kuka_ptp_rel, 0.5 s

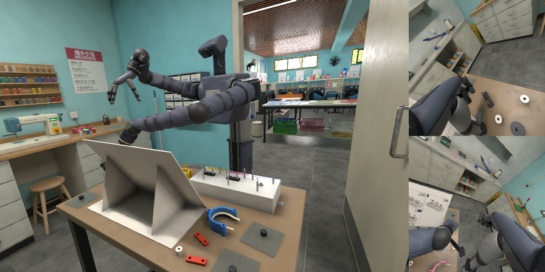R joints 114 30 -88 96 76 -93 74, 571 -100 386, 0 0 -100, 99 -17 0, 96, tips 15 -12 123, 21 106 124, 4 106 125, -13 107 122, -28 104 102. L joints 78 2 -93 57 54 -53 50, 670 -78 71, -1 0 -100, -95 32 1, 30, tips 16 -16 107, 16 -78 108, 6 -44 74, -10 -40 66, -21 -39 60. Torso joints 752. Base. Camera 855 818 415, -61 -76 -25, -77 64 -7

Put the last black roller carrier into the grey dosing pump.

R: PTP_REL {A1 -0.04, A2 0.10, A3 0.00, A4 0.00, A5 -0.01, A6 0.06, A7 -0.07}
L: PTP_REL {A1 -1.50, A2 -5.97, A3 0.30, A4 -10.35, A5 -0.63, A6 0.95, A7 0.23}
L: GRIP(29.9)
